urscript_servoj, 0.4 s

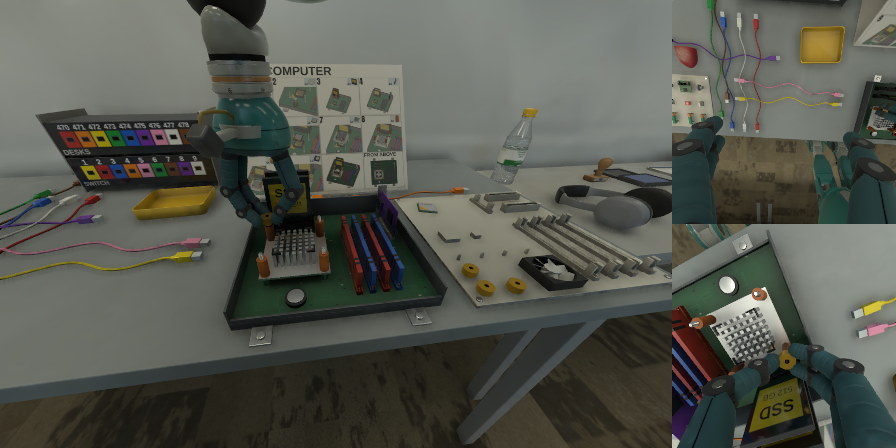R joints 100 24 -86 76 92 -77 4, 483 44 74, 1 0 -100, 36 93 0, 9, tips 0 -12 145, 12 13 146, -12 13 146. L joints 98 77 -62 80 -81 107 -62, 511 371 313, 0 1 -100, 0 -100 -1, 126, tips 0 75 145, 12 -74 147, -12 -74 147. Torso joints 467. Base. Head -8 33. Camera 196 -13 236, 83 -12 -54, -14 -99 0
servoj([1.7529, 0.4138, -1.4990, 1.3327, 1.6065, -1.3503, 0.0709]) # right
rq_move(238) # right
set_thumb([0.000, -0.012, 0.145]) # right
set_index([0.012, 0.013, 0.146]) # right
set_middle([-0.012, 0.013, 0.146]) # right
servoj([1.7178, 1.3370, -1.0867, 1.3897, -1.4071, 1.8685, -1.0900]) # left
rq_move(0) # left
set_thumb([0.000, 0.075, 0.145]) # left
set_index([0.012, -0.074, 0.147]) # left
set_middle([-0.012, -0.074, 0.147]) # left
set_torso([0.467])
set_base([0.000, 0.000, 0.0000])
set_head([-0.1412, 0.5748])

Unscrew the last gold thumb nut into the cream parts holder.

servoj([1.7571, 0.4104, -1.5048, 1.3246, 1.6106, -1.3445, -0.7879]) # right
rq_move(255) # right
set_thumb([0.000, -0.005, 0.141]) # right
set_index([0.012, 0.007, 0.144]) # right
set_middle([-0.012, 0.007, 0.144]) # right
servoj([1.7175, 1.3381, -1.0864, 1.3908, -1.4067, 1.8683, -1.0900]) # left
set_base([0.000, 0.000, 0.0001])
